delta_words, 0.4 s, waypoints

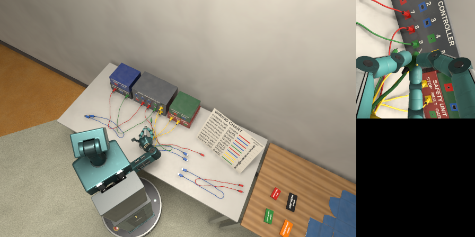R -110 1516 708, -6 23 97, 83 -53 18, 10, tips 0 -15 152, 9 5 150, -12 7 152. Base. Camera 2449, 7 88 47, 100 -8 0

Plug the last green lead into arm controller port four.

R right 30 up 93 near 5 tipaway 12 cw 3 tipleft 8 close 10t500507497i497498499m508495495 B500500500
